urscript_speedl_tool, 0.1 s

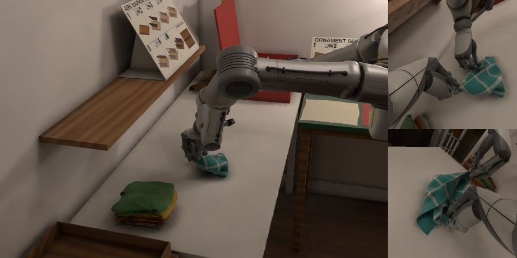R 7 870 1485, -1 100 -4, -26 -4 -96, 8, tips 16 36 134, 25 62 136, 7 60 135, -11 61 131. L -20 785 1350, -2 100 3, 54 4 -84, 0, tips 17 -44 134, 27 -55 136, 6 -52 135, -11 -51 131. Base. Camera 888, -2 45 89, 100 4 0

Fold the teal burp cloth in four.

speedl(in_tool([0.000, 0.000, 0.000, 0.00, 0.00, 0.00]), a=5) # right
rq_move(255) # right
set_thumb([0.000, 0.000, 0.000]) # right
set_index([0.000, 0.000, 0.000]) # right
set_middle([0.000, -0.016, 0.000]) # right
set_ring([0.000, -0.016, 0.000]) # right
speedl(in_tool([0.000, 0.000, 0.000, 0.00, 0.00, 0.00]), a=5) # left
rq_move(255) # left
set_thumb([0.000, 0.000, 0.000]) # left
set_index([0.000, 0.000, 0.000]) # left
set_middle([0.000, 0.000, 0.000]) # left
set_ring([0.000, 0.000, 0.000]) # left
set_base([0.000, 0.000, 0.00])
